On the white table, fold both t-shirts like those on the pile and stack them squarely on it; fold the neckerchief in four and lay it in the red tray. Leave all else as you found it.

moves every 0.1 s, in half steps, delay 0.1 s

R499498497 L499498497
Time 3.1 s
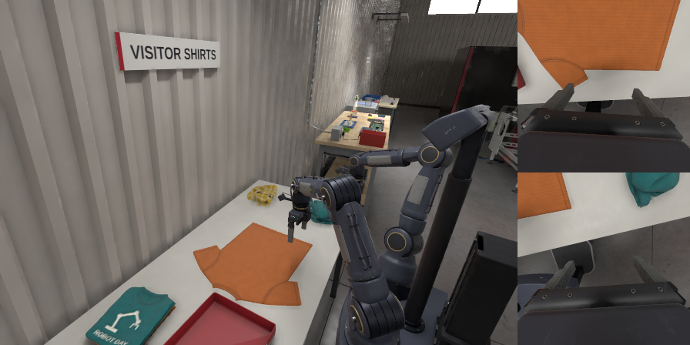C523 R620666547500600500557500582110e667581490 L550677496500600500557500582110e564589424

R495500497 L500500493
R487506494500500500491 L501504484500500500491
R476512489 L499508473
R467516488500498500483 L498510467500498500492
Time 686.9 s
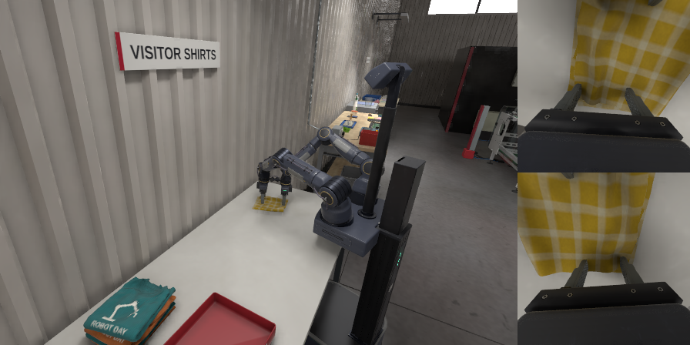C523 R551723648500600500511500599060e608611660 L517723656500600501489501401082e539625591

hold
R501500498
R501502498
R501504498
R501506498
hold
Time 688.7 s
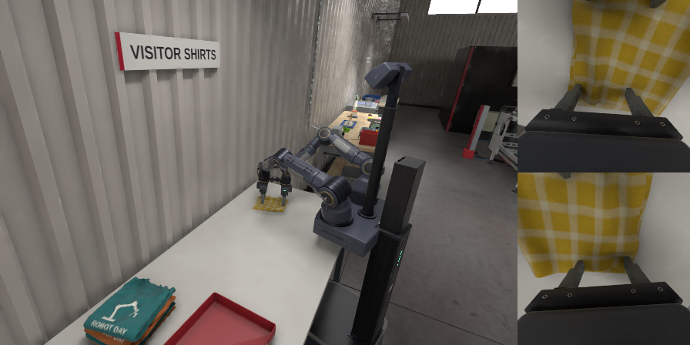C523 R551723650499600501511499599074e608611660 L517723656500600501489501401082e539625591

R504504505
hold
hold
hold
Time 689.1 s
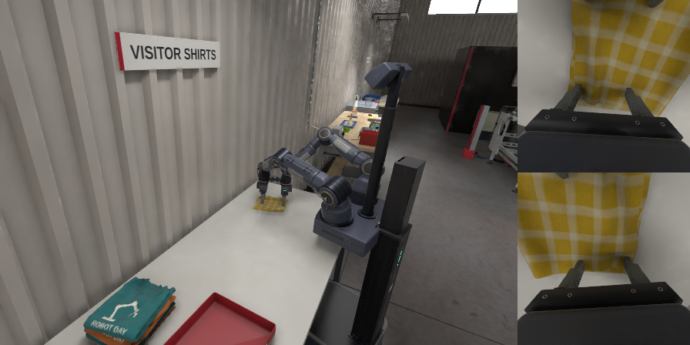C523 R551723650499600501511499599074e608611660 L517723656500600501489501401082e539625591

hold
R503500499 L502500497
R503496499 L502496497
R503488499 L501490498
R503480499 L501482498
R501474498 L501476498
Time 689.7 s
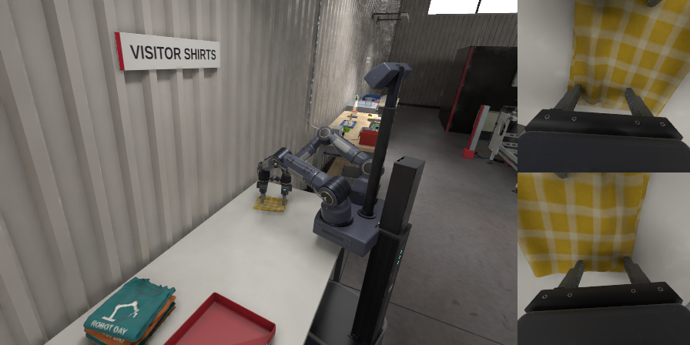C523 R551721650500600501511499599075e609610660 L517721656500600500489500401082e539623590

R501476498500500500494 L502474497
R501480498 L502474494
R502482501500500500486 L501474488
R502484504 L502478475
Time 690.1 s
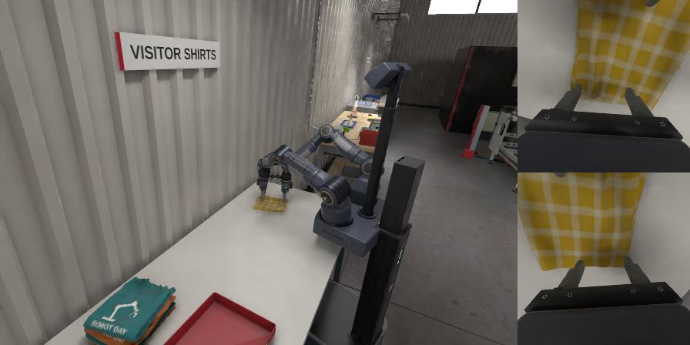C523 R551716650500600501511499599073e610607660 L517716655500600500489500401082e538619589

R503488507498500499479 L499478461499500502495
R502490508 L500480450
R501490510500500500492 L502482443
R499492512 L503484442
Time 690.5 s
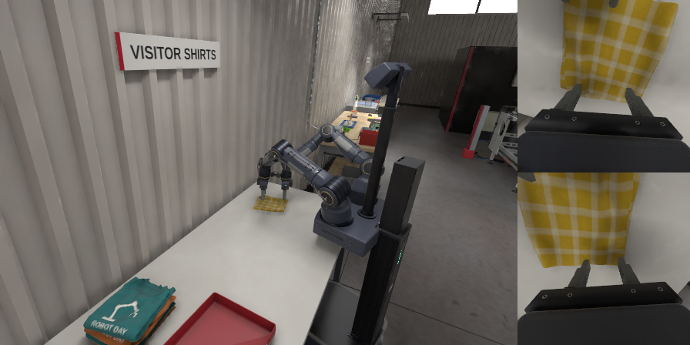C523 R551714653500600500511500599043e612606661 L517711643500600500489500401077e536609582

R498494511500500500492 L507486442
R494496508 L511492447
R493498507500500500492 L513498451
R487500508 L518500452
